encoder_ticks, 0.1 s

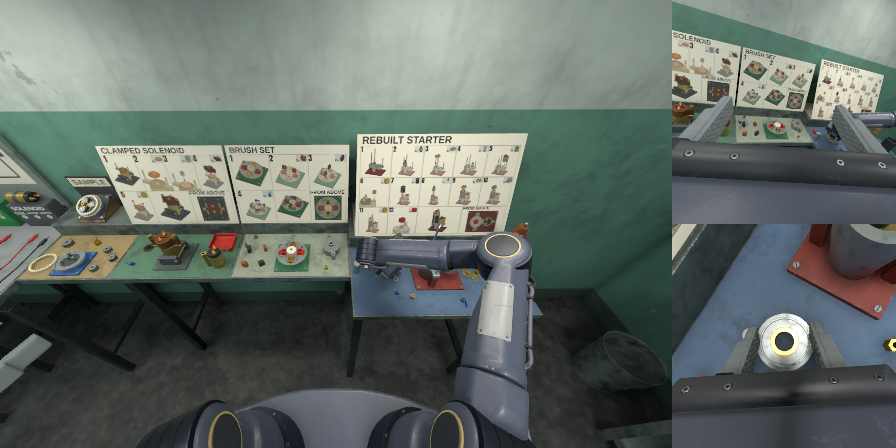R joints 21 73 47 94 67 -85 126, 561 -195 24, 34 -47 -81, -81 -59 0, 54. L joints 19 -56 -47 119 38 77 99, 160 386 454, 95 -30 -7, -28 -94 21, 110. Torso joints 535. Base. Head 0 45. Camera 52 1 749, 71 0 -71, 0 -100 0
2292,2878,2579,3112,2814,1085,3487,54,2259,1405,1518,3399,2482,2930,3173,110,535,0,0,2048,2049,2560

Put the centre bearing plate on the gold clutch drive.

2292,2880,2578,3112,2813,1087,3489,14,2259,1406,1519,3399,2482,2929,3174,110,535,0,0,2048,2049,2560
